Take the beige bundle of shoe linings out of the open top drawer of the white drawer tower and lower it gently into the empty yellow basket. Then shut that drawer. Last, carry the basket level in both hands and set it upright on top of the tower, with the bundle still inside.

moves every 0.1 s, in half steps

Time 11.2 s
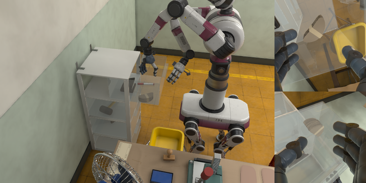C539 R558767618441564451506442419042t500470645i523529647m500529647r477529647e561664679 L519748612508599490580488441073t500546645i523456647m500456647r477456647e557624597

L498582489495520505500
L496580489497520505500e472556508
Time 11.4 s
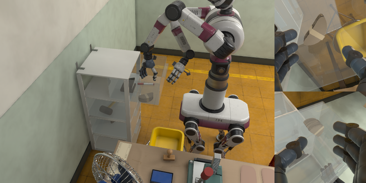C539 R558767618441564451506442419042t500470645i523529647m500529647r477529647e561664679 L519757611506599488575488435073t500546645i523456647m500456647r477456647e555630600

L496574489497518505500e474552505
L496566489497516505500e482548509
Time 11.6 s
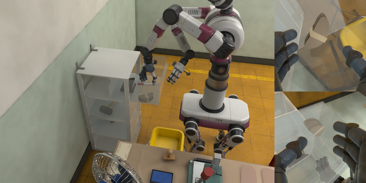C539 R558767618441564451506442419042t500470645i523529647m500529647r477529647e561664679 L519763610504599487572488432073t500546645i523456647m500456647r477456647e552636600

L496562489495514505500e485548511
L496562489497514505500e484552509
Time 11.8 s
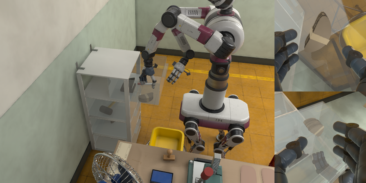C539 R558767618441564451506442419042t500470645i523529647m500529647r477529647e561664679 L518771609501599485568488428073t500546645i523456647m500456647r477456647e550641601

L497564487497514504500e485552505
L497560487497514504500e485548501
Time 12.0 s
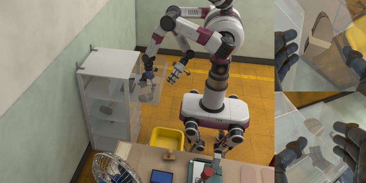C539 R558767618441564451506442419042t500470645i523529647m500529647r477529647e561664679 L518777607499599484564488424073t500546645i523456647m500456647r477456647e548646601

L496548491497512504500e490538500
L499534494497508504500e493530503
